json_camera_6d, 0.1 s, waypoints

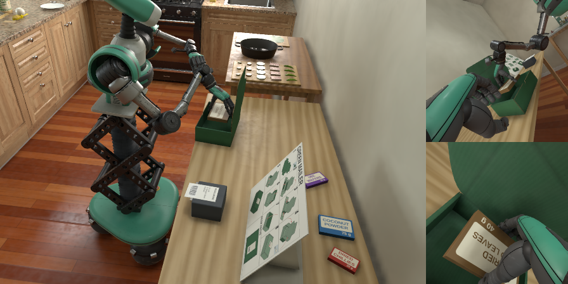R 40 -153 1668, -6 87 49, 97 17 -17, 96, tips 15 -11 123, 21 102 125, 4 100 126, -12 100 122, -28 96 107. L -95 -390 1891, 17 98 -6, -27 11 96, 39, tips 15 -20 124, 21 -74 125, 4 -74 125, -13 -74 121, -27 -77 110. Base. Camera 935, 5 -82 -57
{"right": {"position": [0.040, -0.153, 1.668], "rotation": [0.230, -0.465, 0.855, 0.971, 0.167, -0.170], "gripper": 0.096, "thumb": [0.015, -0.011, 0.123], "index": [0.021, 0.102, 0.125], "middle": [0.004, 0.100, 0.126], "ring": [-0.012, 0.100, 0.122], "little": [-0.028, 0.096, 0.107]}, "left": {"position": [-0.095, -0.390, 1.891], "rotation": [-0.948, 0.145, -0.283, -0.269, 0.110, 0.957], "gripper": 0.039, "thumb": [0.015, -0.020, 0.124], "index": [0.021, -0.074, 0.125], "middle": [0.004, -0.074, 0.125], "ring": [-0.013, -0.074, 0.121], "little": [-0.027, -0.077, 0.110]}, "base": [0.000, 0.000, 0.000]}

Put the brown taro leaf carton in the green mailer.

{"right": {"position": [0.040, -0.125, 1.690], "rotation": [0.223, -0.471, 0.854, 0.973, 0.163, -0.164], "gripper": 0.082, "thumb": [0.014, 0.003, 0.126], "index": [0.021, 0.096, 0.127], "middle": [0.004, 0.094, 0.126], "ring": [-0.013, 0.096, 0.122], "little": [-0.028, 0.098, 0.106]}, "left": {"position": [-0.095, -0.390, 1.891], "rotation": [-0.948, 0.145, -0.283, -0.269, 0.109, 0.957], "gripper": 0.038, "thumb": [0.015, -0.021, 0.124], "index": [0.021, -0.074, 0.125], "middle": [0.004, -0.074, 0.125], "ring": [-0.013, -0.074, 0.121], "little": [-0.027, -0.076, 0.110]}, "base": [0.000, 0.000, 0.000]}
